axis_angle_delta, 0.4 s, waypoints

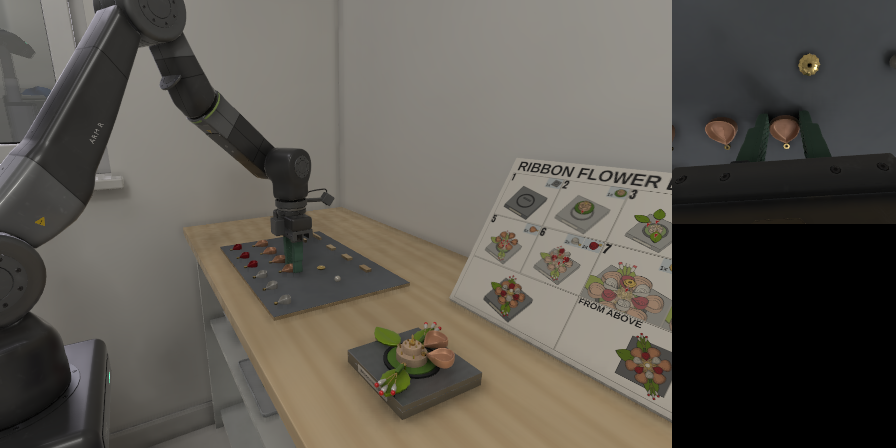R 550 180 22, 0 0 -100, 4 -100 0, 32. Base. Camera 247 -601 346, 45 85 -27, 88 -47 -1

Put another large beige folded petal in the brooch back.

position: 0.0 0.0 2.1; rotation: 0.90 0.40 0.16 0.2; gripper: 2.9
base: 0.0 0.0 0.0
